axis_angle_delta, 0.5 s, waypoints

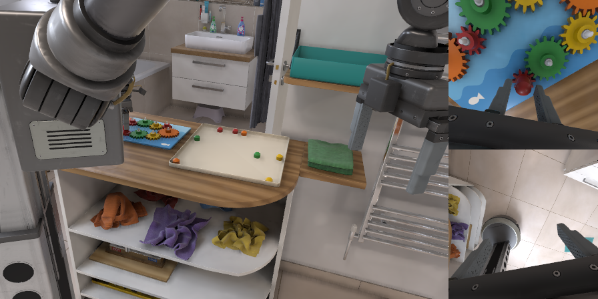R 476 -436 414, 0 0 -100, 0 -100 0, 110. L 140 589 60, 0 0 -100, 16 -99 0, 38. Base. Camera 140 -755 619, 28 85 -45, 96 -28 6

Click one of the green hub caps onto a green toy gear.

right position: 0.0 -0.1 0.0; rotation: 0.97 0.19 -0.17 0.1
left position: 7.5 -4.2 3.3; rotation: 0.85 0.33 -0.41 0.2
base: 0.0 0.0 0.0
